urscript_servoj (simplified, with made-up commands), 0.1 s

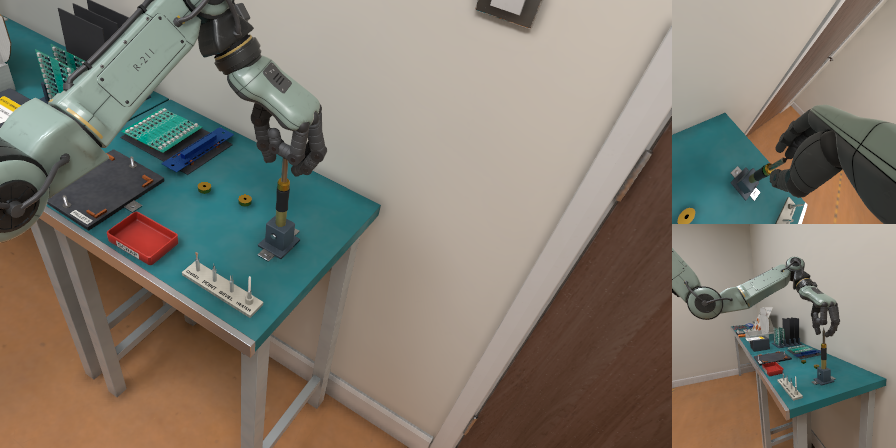R joints 19 28 88 -36 -101 62, 616 -298 195, 0 0 -100, -4 -100 0, 30, tips 20 32 149, 30 80 150, 8 81 150, -13 49 80. Torso joints 717. Camera -31 -483 702, 72 10 -69, 25 -96 13
servoj([0.3239, 0.4927, 1.5286, -0.6271, -1.7688, 1.0812])
rq_move(190)
set_thumb([0.020, 0.032, 0.149])
set_index([0.030, 0.080, 0.150])
set_middle([0.008, 0.081, 0.150])
set_ring([-0.013, 0.049, 0.080])
set_torso([0.717])

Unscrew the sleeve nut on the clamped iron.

servoj([0.3101, 0.5236, 1.4204, -0.6582, -1.8011, 1.2568])
rq_move(188)
